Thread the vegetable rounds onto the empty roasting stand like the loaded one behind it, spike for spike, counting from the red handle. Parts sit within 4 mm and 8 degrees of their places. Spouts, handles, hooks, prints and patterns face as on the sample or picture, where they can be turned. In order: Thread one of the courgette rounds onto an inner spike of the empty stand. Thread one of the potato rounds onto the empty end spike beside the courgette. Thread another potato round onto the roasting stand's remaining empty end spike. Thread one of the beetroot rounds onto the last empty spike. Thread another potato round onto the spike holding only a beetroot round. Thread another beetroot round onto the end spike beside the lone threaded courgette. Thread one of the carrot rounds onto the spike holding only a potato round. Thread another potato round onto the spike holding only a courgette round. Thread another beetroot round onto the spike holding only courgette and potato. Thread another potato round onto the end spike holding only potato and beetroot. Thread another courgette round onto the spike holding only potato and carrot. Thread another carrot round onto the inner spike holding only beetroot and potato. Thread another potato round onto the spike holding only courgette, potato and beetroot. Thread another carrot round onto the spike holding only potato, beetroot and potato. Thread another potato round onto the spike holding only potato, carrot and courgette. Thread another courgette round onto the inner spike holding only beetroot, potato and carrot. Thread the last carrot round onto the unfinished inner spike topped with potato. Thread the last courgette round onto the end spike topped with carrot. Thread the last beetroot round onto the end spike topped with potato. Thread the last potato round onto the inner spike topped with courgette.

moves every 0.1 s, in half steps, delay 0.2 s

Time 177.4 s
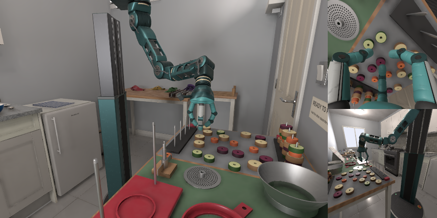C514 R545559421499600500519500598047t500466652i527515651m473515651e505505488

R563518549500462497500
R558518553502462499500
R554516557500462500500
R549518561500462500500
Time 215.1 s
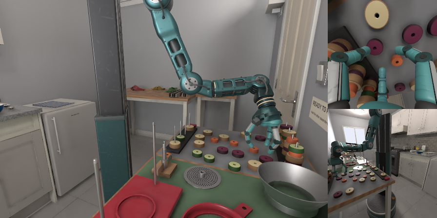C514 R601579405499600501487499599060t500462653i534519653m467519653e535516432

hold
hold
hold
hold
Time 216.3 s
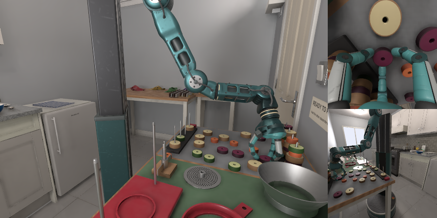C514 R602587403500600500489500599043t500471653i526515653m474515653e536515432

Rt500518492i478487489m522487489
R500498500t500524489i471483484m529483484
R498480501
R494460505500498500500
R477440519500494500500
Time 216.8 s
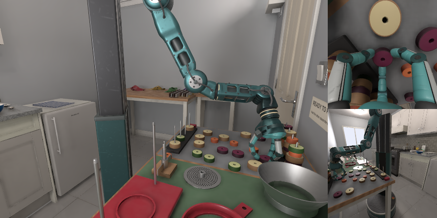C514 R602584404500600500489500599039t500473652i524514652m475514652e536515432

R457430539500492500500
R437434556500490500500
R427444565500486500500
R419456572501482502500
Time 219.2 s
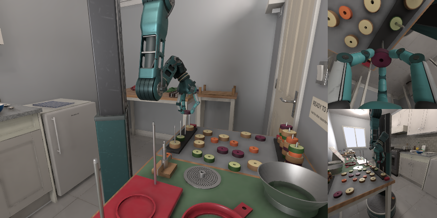C514 R531556467500600500406500533038t500472652i521512651m474515652e491520416

Rm528480483
R500502500i479489489m528480483
R499510498i479489489m528479483
R498518494t499523490i479489489m527479483
R498522494t499523490i479489489m527479483
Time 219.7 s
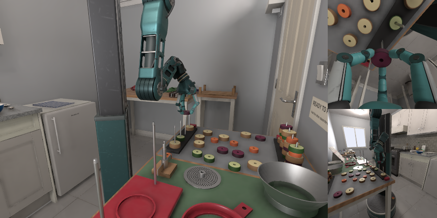C514 R531557467499600500406499533038t500472652i521512651m474515652e490520415

R499524498502500499500t499523489i479489489m527479483
R500528500t499523490i479489490m527479483
R500538500t499523490i480489490m527479484
R500556500i477486487
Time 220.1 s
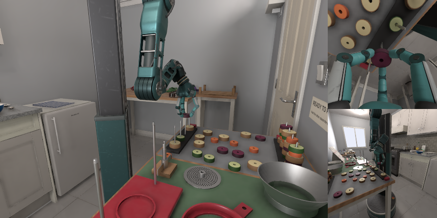C514 R531560466500600501406500533038t500472652i521512651m474515652e490519413

R500574500
R500586500
R500590500
R500586500
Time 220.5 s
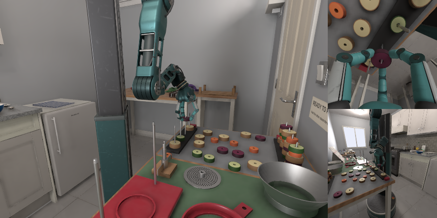C514 R531568466501600501406500533038t500472652i521512650m474515651e489518411

R500580500
R500566500
R500552500
R500538500
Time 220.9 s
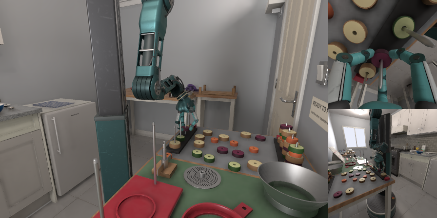C514 R531581466501600501406500533038t500472652i521512650m474515651e489518411

hold
hold
hold
R500510500t500512496i488493495m515491494
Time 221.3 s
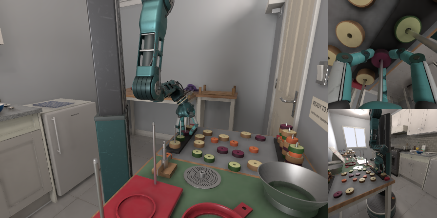C514 R531584466501600501406500533038t500472652i521512650m474515651e489519411

R500504500t500501500i499500500m501500500
R501502502t500499500i501500500m499500500
Rt500499500i501501500m499500500
R500502500t500498500i501501500m499500500
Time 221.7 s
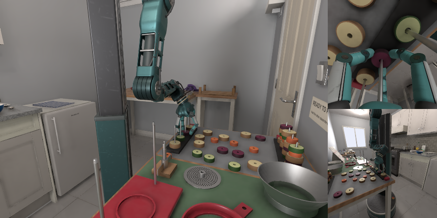C514 R531584467500600501406500533042t500470652i522513651m472516652e489519411

R500498500t500498500i502501500m499501500
R500480500t500491500i510506501m493504500
R503458500t500490500i511506501m491505500
R513432500500498500500t500492500m493504500
R528416499500496500500t500497500i505503501m498501500
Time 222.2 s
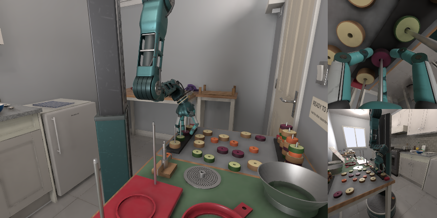C514 R531582467500600501406500533052t500465652i527516651m469518652e489518411

R552416500498494501500
R578432499498492501500
R599460499499490498500
R611484497499486498500
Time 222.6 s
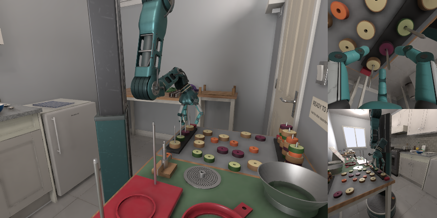C514 R539565466499600501405499530064t500459652i534520652m465520652e486520419

R614504495499486498500
R614516495499486498500
R611526495499488498500
R611532497500488497500
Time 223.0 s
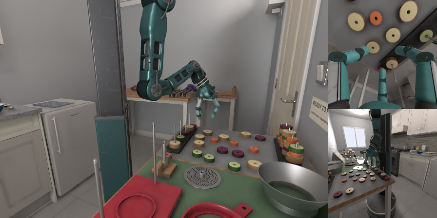C514 R561563466499600500402499522064t500459652i534520652m465520652e494523434

R609536499502488499500
R607538498502486499500
R608538497499486498500
R605540497499488498500
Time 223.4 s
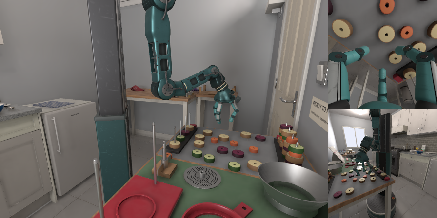C514 R587570465499600501401499512064t500459652i534520652m465520652e509523442

R595540500500490497500
R579540501502490499500
R551536501
R524530503
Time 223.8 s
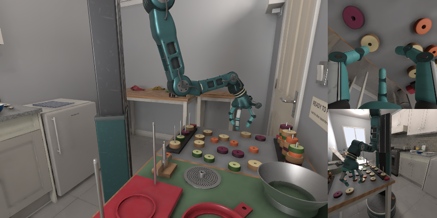C514 R605577464500600500400500505064t500459652i534520652m465520652e526519445

R505520503500498497500
hold
hold
hold
